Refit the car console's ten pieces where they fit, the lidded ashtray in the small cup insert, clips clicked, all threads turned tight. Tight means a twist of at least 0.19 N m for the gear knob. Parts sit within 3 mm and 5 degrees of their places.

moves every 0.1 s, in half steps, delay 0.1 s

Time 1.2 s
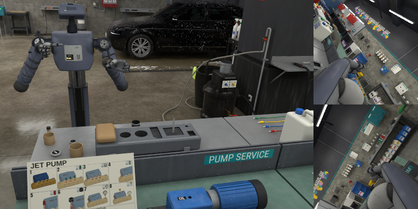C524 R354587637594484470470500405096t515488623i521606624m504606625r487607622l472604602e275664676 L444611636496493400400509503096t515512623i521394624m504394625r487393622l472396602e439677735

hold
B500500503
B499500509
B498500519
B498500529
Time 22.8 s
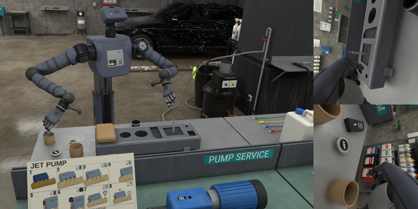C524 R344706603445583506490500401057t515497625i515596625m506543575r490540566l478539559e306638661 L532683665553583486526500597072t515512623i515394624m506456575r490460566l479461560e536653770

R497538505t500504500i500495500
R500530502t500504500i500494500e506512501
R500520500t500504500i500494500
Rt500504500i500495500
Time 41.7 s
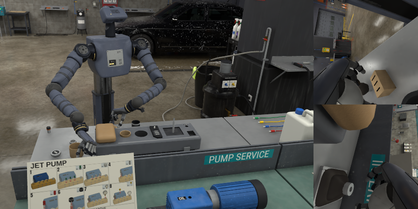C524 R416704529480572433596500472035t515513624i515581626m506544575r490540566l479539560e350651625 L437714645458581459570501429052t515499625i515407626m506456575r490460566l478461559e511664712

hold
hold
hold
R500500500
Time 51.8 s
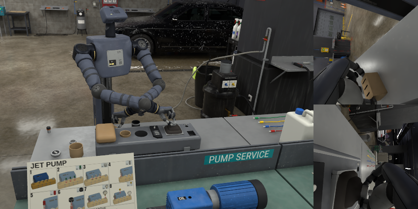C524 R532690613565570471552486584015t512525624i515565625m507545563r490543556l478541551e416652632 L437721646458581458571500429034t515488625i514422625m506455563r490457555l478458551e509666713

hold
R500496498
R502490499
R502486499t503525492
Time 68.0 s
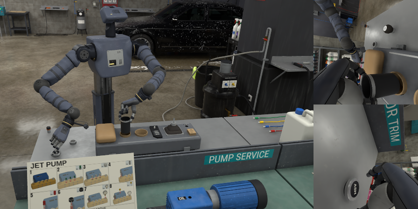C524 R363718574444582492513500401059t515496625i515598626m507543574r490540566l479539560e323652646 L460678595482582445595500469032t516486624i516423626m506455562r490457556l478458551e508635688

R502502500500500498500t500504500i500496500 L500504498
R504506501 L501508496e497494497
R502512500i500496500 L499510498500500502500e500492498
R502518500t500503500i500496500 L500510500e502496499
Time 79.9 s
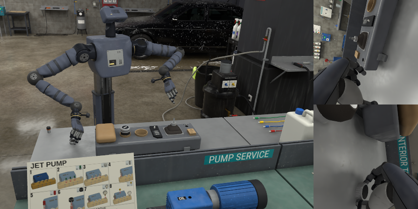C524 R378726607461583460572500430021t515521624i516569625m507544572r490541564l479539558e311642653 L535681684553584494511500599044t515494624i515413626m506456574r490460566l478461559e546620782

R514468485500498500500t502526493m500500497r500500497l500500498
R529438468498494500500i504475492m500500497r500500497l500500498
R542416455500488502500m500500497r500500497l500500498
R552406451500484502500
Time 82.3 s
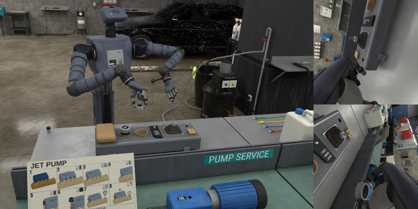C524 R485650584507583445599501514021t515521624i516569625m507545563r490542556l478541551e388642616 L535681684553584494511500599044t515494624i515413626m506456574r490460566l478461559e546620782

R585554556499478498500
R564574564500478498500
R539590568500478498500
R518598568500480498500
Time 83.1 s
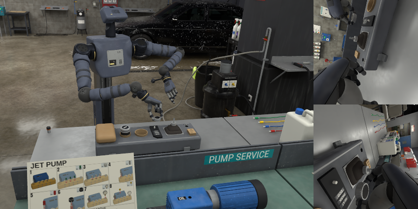C524 R507683610524583449590501544021t516522624i516569625m507545563r490542556l478541551e397657627 L536681684553584494511500599044t515494624i515413626m506456574r490460566l478461559e546620782

R487536519
R497512505
Rt501526493
R500500500502500500500
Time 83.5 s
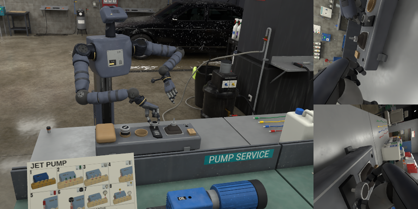C524 R504692615527582450588501548021t517522624i516569625m507545563r490543556l478541551e392661629 L535681684553584494511500599044t515494624i515413626m506456574r490460566l478461559e546620782

hold
hold
hold
hold
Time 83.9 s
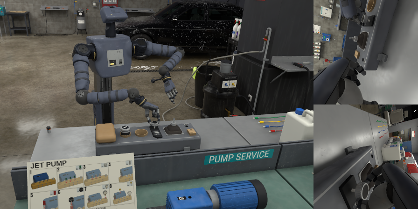C524 R504692616527583451588500548021t516522624i516569625m507545563r490543556l478541551e393661629 L535681684553584494511500599044t515494624i515413626m506456574r490460566l478461559e546620782

R499504498498500501500
R499510496495500503500
R499514498497500503500
R500512500
R500514502
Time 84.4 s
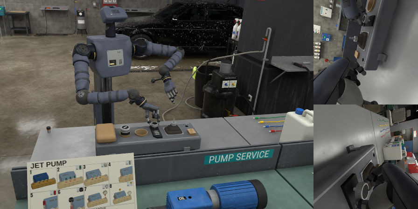C524 R503693615525582449588503548021t516522624i516569625m507545563r490543556l478541551e393661629 L535681684553584494511500599044t515494624i515413626m506456574r490460566l478461559e546620782

R500518502
hold
hold
R500500500
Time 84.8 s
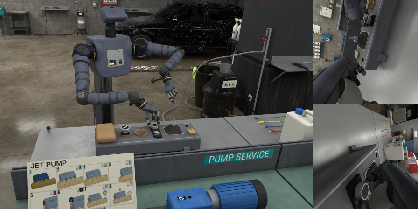C524 R504697615525583449588503548021t516522624i516569625m507545563r490543556l478541551e393662630 L536681684553584494511500599044t515494624i515413626m506456574r490460566l478461559e546620782

hold
Rt501520495i502481495
R498502500t500507499i501494499
Rt500499500i500501500
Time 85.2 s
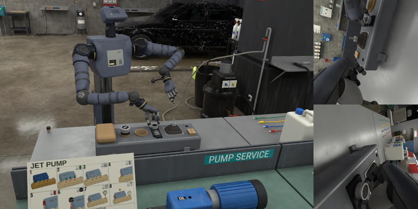C524 R504697615525582449588503548021t516522624i515569625m507545563r490543556l478541551e393662630 L535681684553584494511500599044t515494624i515413626m506456574r490460566l478461559e546620782

R500498500t500498500i500502500
R500494500t500497500i500502500
R499478498500500502500t500496500i500503500
R491466496497500503500t499492500i500508500m500499505r500500503l500499501
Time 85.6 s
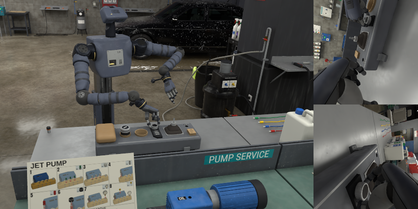C524 R504696615525582449588503548025t516519624i515572625m507545563r490543556l478541551e393662630 L535681684553584494511500599044t515494624i515413626m506456574r490460566l478461559e546620782

R478470490493500511500t499494500m500499506r500499504l501498505
R465482483492500516500m500500506r500498507l500499504
R469496484492500515500m500500506l500499503
R480510491495500511500t500501500m500499505r500501503l500500502
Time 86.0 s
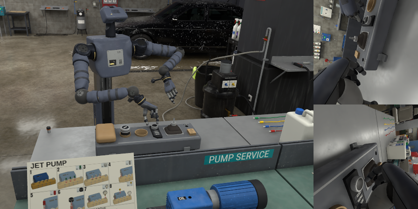C524 R499691613519582446587511548035t515512624i515580625m507544569r490541561l478540555e392659627 L536681684553584494511500599044t515494624i515413626m506456574r490460566l478461559e546620782

R491520496t500501500r500500502
R497526497r500500502l501500502
R497536497m500500501
R497542495i502502501r500499501l500500502
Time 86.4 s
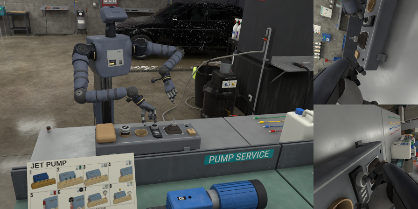C524 R496692612517581444586515548033t515513624i514579625m507543573r490541565l478540557e391658627 L535681685553584494511500599044t515494624i515413626m506456574r490460566l478461559e546620782

R495544495i502504501l500500502
Ri503505501
Ri503506501
hold
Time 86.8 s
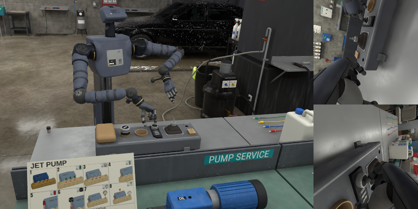C524 R497693612519580444587513548033t515513624i513577624m507543574r490540566l478539560e390659627 L535681685554584494511500599044t515494624i515413626m506456574r490460566l478461559e546620782

R496530493i504507502 L500498492502502500500t500496500i500503500
R497484495501502504500 L483476479502506500500i500509500
R500428500500504498500i505507502 L460454463500512500500t500496500e513496466
R506384501502512492500i502502500 L431456447500524500500t500496500i500504500e517502440
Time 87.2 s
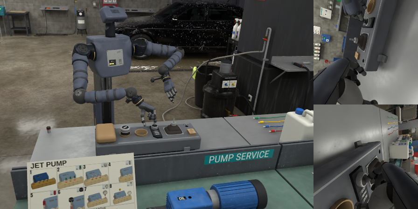C524 R496692612518581444587513547035t515513624i515582626m507543574r490540566l478539560e389659627 L533679683553584493513500599040t515491624i515417626m506456574r490460566l478461559e546621781

R501374502502518490500i498498499e518460478 L406470439500534500500t500496500i500502500
R500376502503520488500i497496499 L397492435500538500500
R500382500505520489500 L403512434500536500500t500501500
R502404500504516493500 L427534446500528500500t500493500i500508499m500500499r500500499
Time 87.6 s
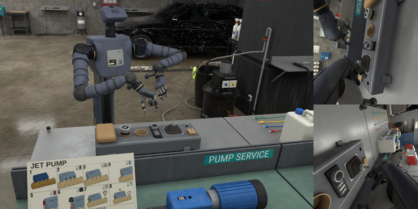C524 R496662612518581444593504536035t515513624i515582625m507543574r490540566l478539560e394650621 L512673668550584480539500592033t515487624i515422626m506456574r490460566l478461559e549625759

R502426499501512494500 L453542465500520500500t500497500i500500499m500501500r500500501
R502460500 L477528486500512502500i500498500r500500501
R499486504 L492510498500504502500m500500501
L500502502
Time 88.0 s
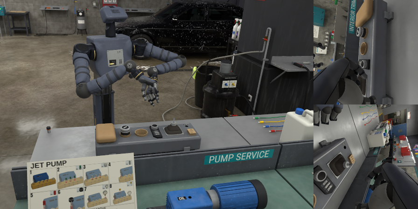C524 R497650612517581443596500529034t515513624i515581625m507543574r490540566l478539560e397646620 L503679662547584474550499587028t515483624i515423625m506457574r490460566l478461559e548630753

hold
R500502498
hold
hold
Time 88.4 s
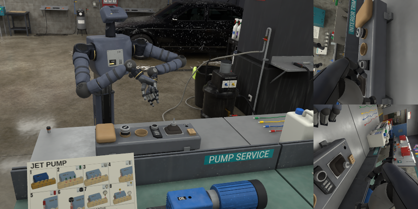C524 R497649612517581443596500529034t515513624i515581625m507543574r490540566l478539560e397646620 L503680662547585474550499587029t515484624i515422626m506457575r490460566l478461559e548630753

R502502500
hold
hold
hold
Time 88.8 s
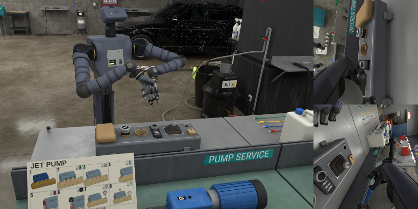C524 R497650612517581443596500529034t515513624i515581625m507543574r490540566l478539560e397646620 L503680662546585474550500587029t515484624i515422626m506457575r490460566l478461559e548630753

B500500498
B498500491
B496500480
R496498499 L496498499 B493500469
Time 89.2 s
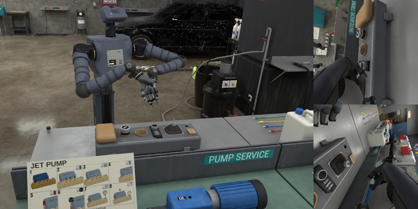C524 R495650611516581443596500527034t515513624i515581625m507543574r490540566l478539560e396646620 L502680661546585473551500586029t515484624i515422626m506457575r490460566l478461559e548630752

R494498499 B491500459
B490500451
L498500500 B488501443
R498500500 B486501436
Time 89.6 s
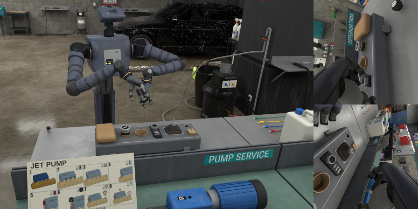C524 R475650605509581441599500515034t515513624i515581625m507543574r490540566l478539560e380646626 L488680653542585467562500578029t515484624i515422626m506457575r490460566l478461559e547630739

B485501431
L498498501 B485501427
B484501423
B483501421
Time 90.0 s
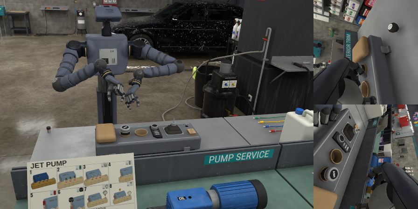C524 R442650600496581441600500493034t515513624i515581625m507543574r490540566l478539560e355646641 L465680644534585459577500563029t515484624i515422626m506457575r490460566l478461559e541630716

B483501420
B483501421
B483501423
B484501427
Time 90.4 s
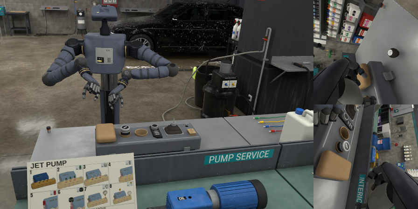C524 R405650604482581444595500470034t515513624i515581625m507543574r490540566l478539560e330646664 L438680641523585452590499543029t515484624i515422626m506457575r490460566l478461559e529630693

B486501431
B487501438
B488501445
B490501454
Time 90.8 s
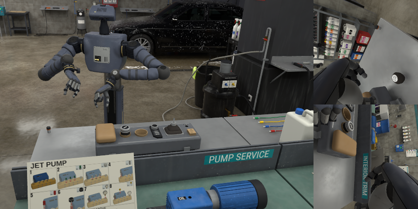C524 R372650615470581449586500449034t515513624i515581625m507543574r490540566l478539560e311646694 L413680644512585448598499522029t515484624i515422626m506457575r490460566l478461559e511630672

L502500500 B492501463
R502500499 B494501473
B496501483
R504500499 L504500499 B499500493
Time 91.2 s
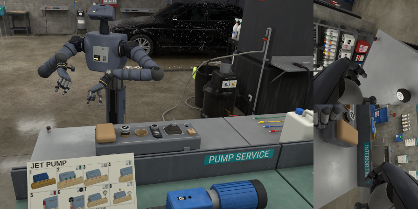C524 R361650621466581452581500442034t515513624i515581625m507543574r490540566l478539560e306646704 L404680646508584447599499513029t515484624i515422626m506457575r490460566l478461559e504630666

R504500499
hold
hold
hold
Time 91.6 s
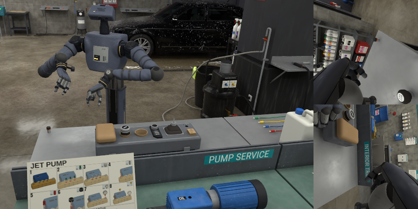C524 R360650621465581452581500441034t515513624i515581625m507543574r490540566l478539560e306646705 L404680646507585447599500513029t515484624i515422626m506457575r490460566l478461559e503630666

hold
L466492496500504500500
L430490491498508500500
L402506488498514500500
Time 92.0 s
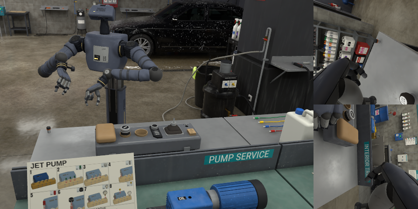C524 R361649621465581452581500442034t515513624i515581625m507543574r490540566l478539560e306646705 L399678646506584447599500511029t515484624i515422626m506457575r490460566l478461559e501630664

L388526486498520500500
L386536486496524501500e405520470
L388542486496526501500
L390548487496528501500
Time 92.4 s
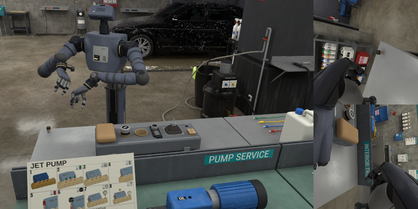C524 R360650621465581452581500441034t515513624i515581625m507543574r490540566l478539560e306646705 L375684643498583445600499496029t515484624i515422626m506457575r490460566l478461559e481635656

L392552487498528501500
L392556487497528503500
L392558485495528503500
L396564486495526503500e398506505
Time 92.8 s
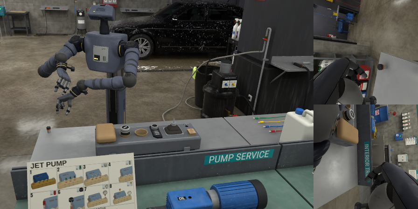C524 R360650621465581452581500441034t515513624i515581625m507543574r490540566l478539560e306646705 L350696640487582444597499476029t515484624i515422626m506457575r490460566l478461559e460639654

L404566486497522503500
L428564490498518501500
L452558494500512502500
L476536496500506502500
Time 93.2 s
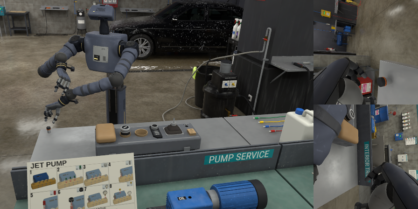C524 R360650621465581452581500441034t515513624i515581625m507543574r490540566l478539560e306646705 L331710638478581445592499461029t515484624i515422626m506457575r490460566l478461559e439640656

hold
hold
hold
L502512499t500495500i500504500
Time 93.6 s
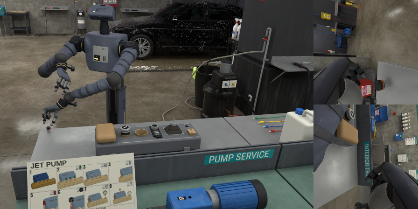C524 R360650621465581452581500442034t515513624i515581625m507543574r490540566l478539560e306646705 L330713637476580445592500460029t515484624i515422626m506457575r490460566l478461559e435641658

L502524499i500505500
L502528500t500495500i500505500
L500524500t500496500i500505500
L502520500t500496500i500505500
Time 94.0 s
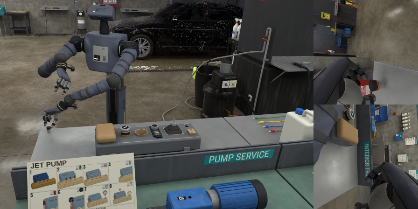C524 R360650621465581452581500442034t515513624i515581625m507543574r490540566l478539560e306646705 L330717637476580446592500460022t515479624i515427626m506457575r490460566l478461559e434643659

L502514500t500496500i500505500
L500506500t500496500i500505500
Lt500496500i500505500
Lt500495500i500506500
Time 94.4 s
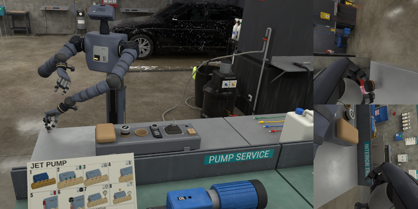C524 R360650621465581452581500441034t515513624i515581625m507543574r490540566l478539560e306646705 L330720637476580446592500460014t515474625i516433626m506457575r490460566l478461559e433644660

Lt500495500i500506500
Lt500495498i500506498m500500499r500500499
Lt501485495i502515494m500500497r500500497l501500498
Lt502476491i504523490
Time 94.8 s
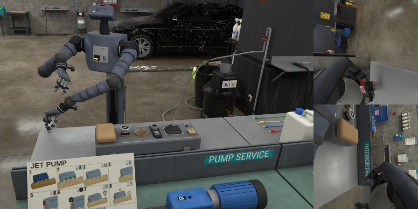C524 R360650621465581452581500441034t515513624i515581625m507543574r490540566l478539560e306646705 L330720637476580446592500460011t515473624i515436626m506456574r490460566l478461559e433644660

Lt502474491i504523491m500500497r500500497l501500497
L503496497m500500497r500500497
L523480481500494502500t503475491m500500497r500500497l501500498
L550462467500488502500i504523491m500500497r500500497l500500498
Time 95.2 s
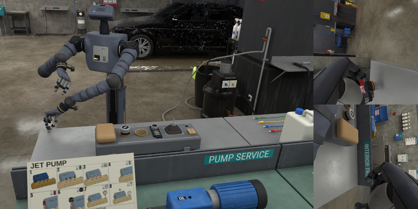C524 R360650621465581452581500442034t515513624i515581625m507543574r490540566l478539560e306646705 L331719636476580445592500460010t515472624i515437625m506456570r490460562l479461556e433644660

L579454464502480500500m500500497r500500497l500500498
L599450469500472500500
L609452478500466500500m500500497r500499497l500499498e608512498
L610454482500464500500e602506505
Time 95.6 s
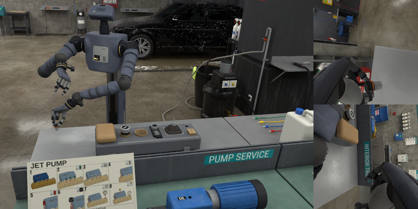C524 R360650621465581452581500442034t515513624i515581625m507543574r490540566l478539560e306646705 L352708628488580442598501480010t515471624i516437625m506456566r490460558l479460553e457646657

L609458484500462500500m500500497l500499498e594504511
L609460484500458498500
L611464487500456498500m500499498r500499499l500499499
L612464489500456500500
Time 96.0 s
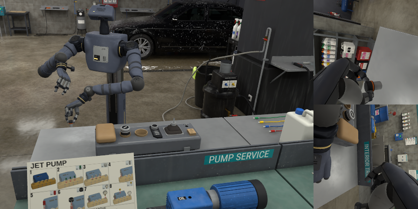C524 R360650621465581452581500442034t515513624i515581625m507543574r490540566l478539560e306646705 L377699625506580441599501511010t515471624i516437625m506456563r490459557l478459551e477646660

L612466489500454500500
L612466491500452498500t504475491r499498499e561486520
L612466491500450498500e558480517
L614468492500450498500
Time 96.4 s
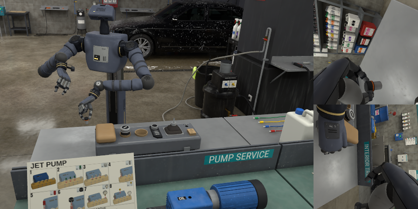C524 R360649621465581452581500442034t515513624i515581625m507543574r490540566l478539560e306646705 L399692623523580445592501540010t515471624i516437625m506455563r490457556l478458551e489645664

L614472492502450499500
L614472492502448499500
L615472492500448498500
L615474492500448498500e545472520
